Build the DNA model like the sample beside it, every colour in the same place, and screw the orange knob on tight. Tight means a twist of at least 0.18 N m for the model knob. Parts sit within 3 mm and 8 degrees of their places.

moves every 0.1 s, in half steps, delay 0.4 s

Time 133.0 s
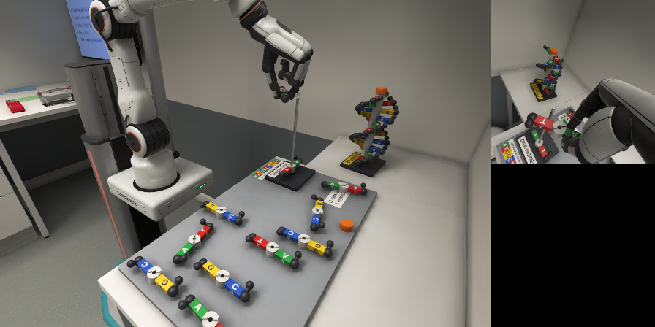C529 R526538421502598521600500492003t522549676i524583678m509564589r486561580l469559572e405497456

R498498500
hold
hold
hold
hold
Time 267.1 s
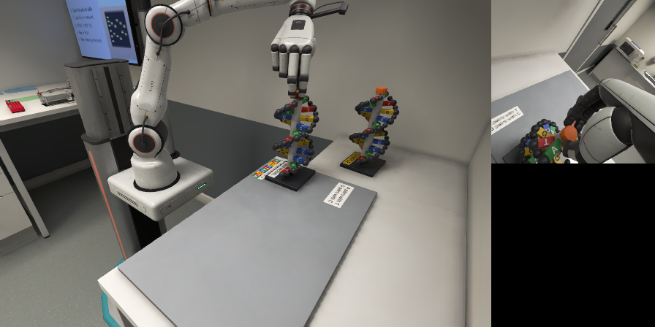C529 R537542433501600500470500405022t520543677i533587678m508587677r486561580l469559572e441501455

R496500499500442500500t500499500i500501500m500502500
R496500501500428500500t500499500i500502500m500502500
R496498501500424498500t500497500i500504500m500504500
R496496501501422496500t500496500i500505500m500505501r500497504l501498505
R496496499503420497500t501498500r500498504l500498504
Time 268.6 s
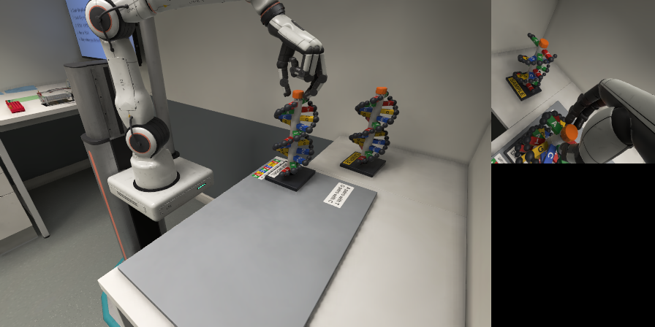C529 R536543433498600500595502469036t521538677i533595678m509595678r486558592l469556583e404497453

R500496498502434498500
R500498498502430498500
R498498498502426500500
R498498498502422502500
R500500498502422502500
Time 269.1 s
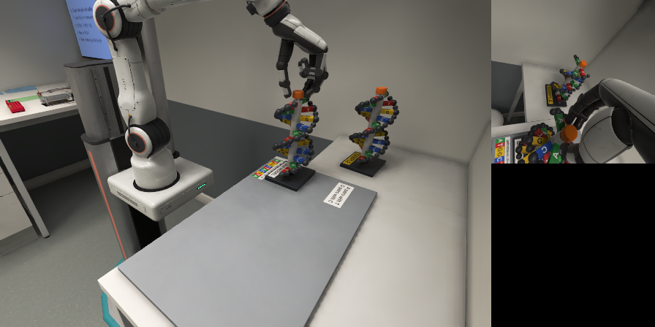C529 R536542433500600499596501527036t521538677i533595678m509595678r486557594l470555585e410497452

R500500498502422502500
R500498500503424503500
R500498500503440503500
R500500500502458502500
R498498502502476502500
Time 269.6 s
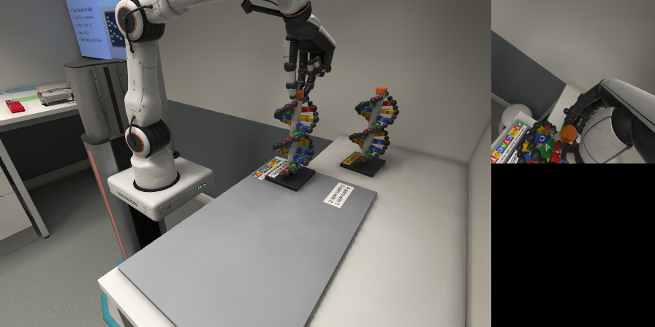C529 R536542432501600499556501583036t521538677i533595678m509595678r486557594l470555585e430499444

hold
hold
R496500501500500502500
hold
Rt500505500i500495500m500496500
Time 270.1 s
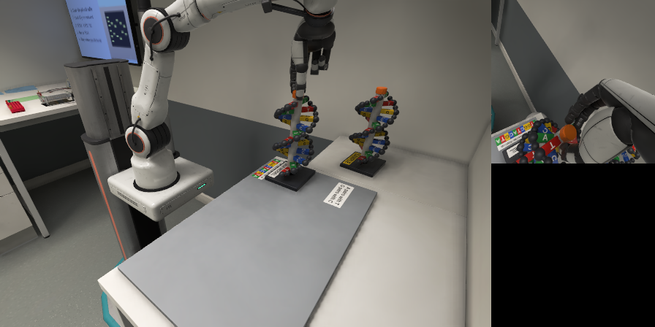C529 R537542432501600500511500599036t521538677i533595678m509595678r486557594l470555585e446504437

Rt500507500i500494500m500495500
R496500499i500494500m500495500
Rt500502500i500498500m500494500
Rt501505499i500497499m500498499
Rt502512497i499494498m499496498r500501497l500501497
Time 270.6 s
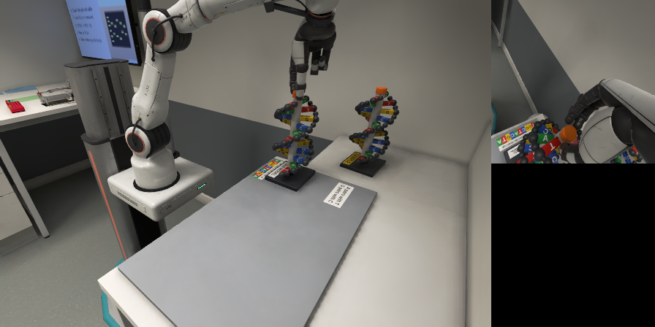C529 R537542432500600500510500599033t521539677i533593678m509594678r486557594l470555585e447505437

R498500498500504500500t502518494i499491497m499493496r500500496l501500496
R498500500500518500500t502518494i499491497r500500496l501501496
R496498499500536500500t502518495i498490497m500492497r500500496l501501496
R496498501500556500500r500500496
R496498501498570498500r500501496l500501497
R496498501498576498500r499501496l500501497
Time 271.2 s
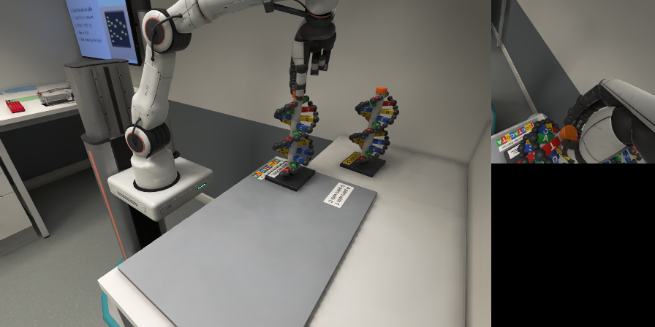C529 R537542432499600500513500599023t521545676i534589678m509589677r486557590l470556581e446504437

R496498501498578498500
R496498499499576496500r500501496l500501497
R496498501499574496500
R496500501498570498500r500501497l500501497
R498500500497568497500r499502498
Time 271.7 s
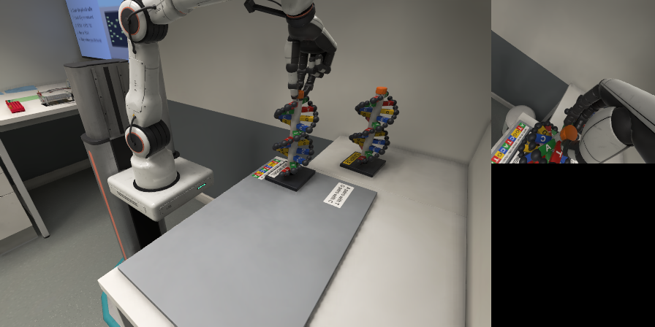C529 R536542432498600501566501575023t520544676i534589678m509589677r486558584l470558576e430499444

R498500500497564497500
R498500502496564499500
R498500500498562500500
R498500500498562500500
R498502500498564500500
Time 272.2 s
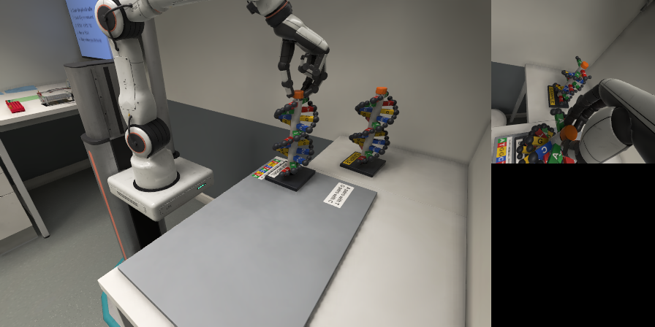C529 R536542433499600501598501518023t520544676i534589678m509588677r486560580l469559572e410497452

R498502502498566502500
R498502500498570502500
R498502500498576502500
R498502500498578502500
R500502500499578504500
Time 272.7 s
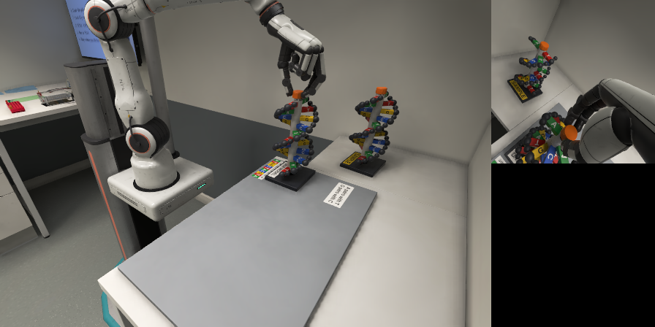C529 R536542433500600501591500459023t520545676i534589678m509589677r486560579l469559572e403497453

R500502500499578504500
R498502498499580504500
R498502498501578504500
R498502498501576504500
R498502498501564504500
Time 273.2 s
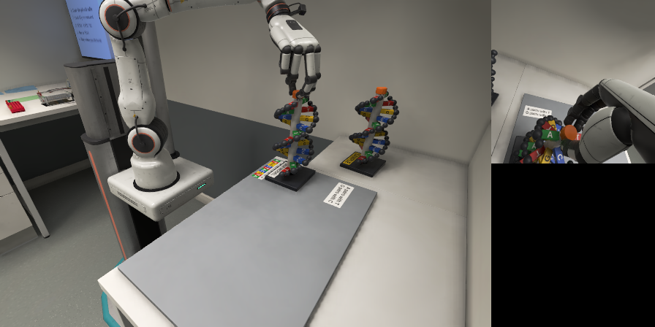C529 R536542433502600500542500409023t521545677i534589678m509588677r486560579l469559572e413497451

R498502500501546504500
R498502500501526504500
hold
hold
R496500499t503516496i499491498m500494498r500501500
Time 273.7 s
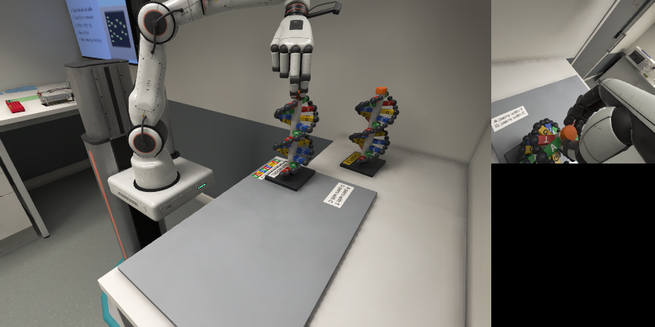C529 R537542433502600500477500403023t521544677i534588678m509588677r486560579l469559572e436500454

R496498499502498502500t501507498i499496499m500498499
R496500499502482500500t500499500i500501500m500501500r500499500
R496500499500464500500m500501500r500499500
R496498499500444500500t500499500i500502500m500502500
R496498499500428498500t499499500i500502500m500503500
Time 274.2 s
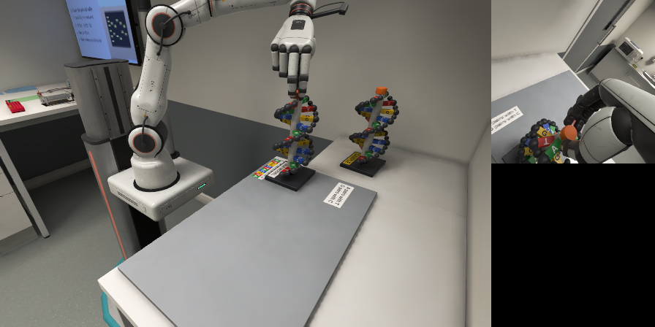C529 R537542433501600500470500405023t521544677i534589678m509588678r486561580l469559572e441501455

R496498499501420496500t499496500i500504500m500504500l500500501
R496496499501420496500t500496500r500499502l500499502
R496496499503422497500r500498509l501497507
R496496499503422497500t501500500m500501501r500498507l502496507
R496496499501422496500l501498507
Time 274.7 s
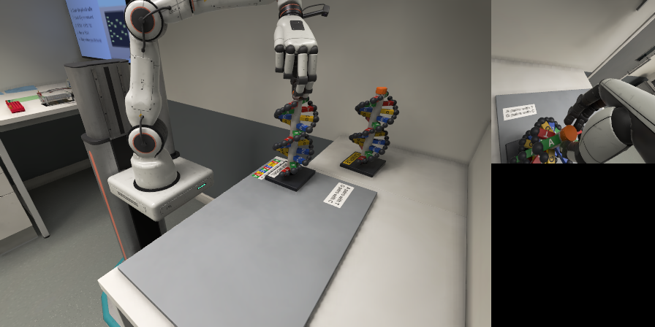C529 R536542433499600500517500401029t521541677i534591678m509591677r486560580l469559572e428498453

R496496499501422494500m500501500r500500503l501500505
R497496497503426495500r500500503l500501504
R497496497503434497500r500500503l500500502
R498496498501436496500r500500503l500500501
R498496498501438496500r500500503l501500501
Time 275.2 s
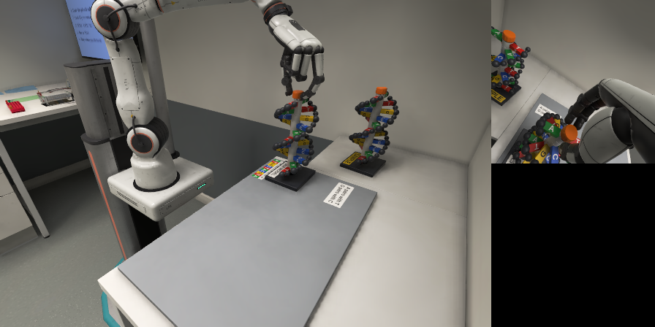C529 R536543433498600500579502439035t521538677i534594678m509594678r486557588l470555581e408497451

R499496496503438497500
R498498498503438497500
R498498498502436498500
R498496498502434500500
R500498498502430500500
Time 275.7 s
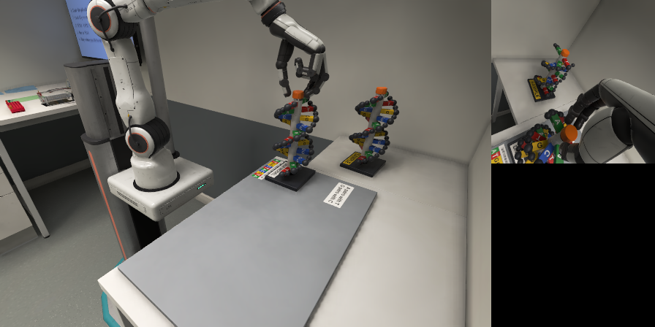C529 R536542433499600499600501497035t521538677i534594678m509595678r486557593l470556585e405497453

R500498498504424501500
R500498498504422501500
R498498498502422500500
R498500498502424500500
R500500498502426502500
